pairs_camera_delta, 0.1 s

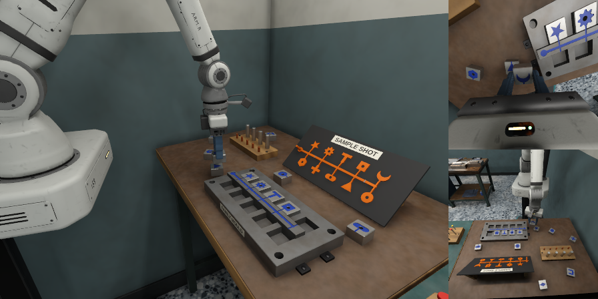R -18 6 770, 4 91 40, 14 39 -91, 40. Base. Camera 400, -4 -92 -40

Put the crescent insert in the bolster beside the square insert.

position x=+38 y=+19 z=-50 rotation rx=-0.1 ry=-3.1 rz=-1.9 grip=-10 | base forward=+0 left=+0 turn_left=+0.0
